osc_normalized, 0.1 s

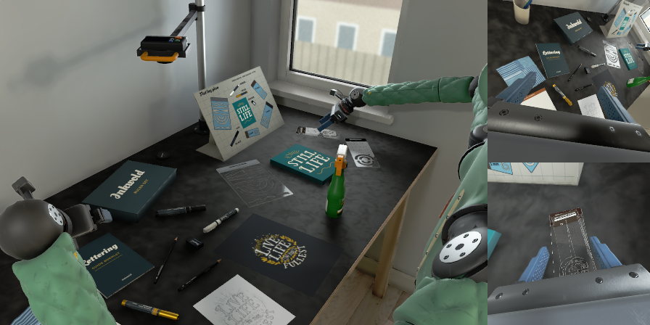R 730 -857 42, 68 18 -71, 26 -97 0, 74. L 773 465 346, 41 -67 -62, -68 -68 28, 110. Base. Camera 174 901 882, 41 -76 -50, -88 -48 1

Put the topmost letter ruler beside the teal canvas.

[-0.025, -0.021, 0.015, 0.014, 0.002, 0.036, -0.34, -0.003, 0.001, 0.002, 0.000, 0.000, 0.000, -1.00, 0.000, 0.000, 0.000]
